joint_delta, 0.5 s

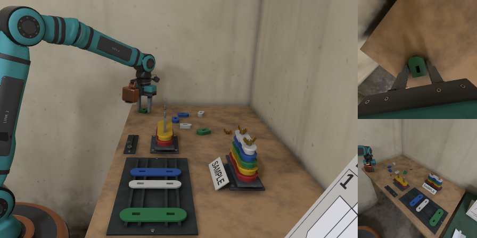R joints -57 14 99 0 67 165, 444 600 15, 0 0 -100, 96 -29 0, 46. Camera 830 -779 465, -15 93 -33, 99 17 3

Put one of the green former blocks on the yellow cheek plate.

R501496490500515499480
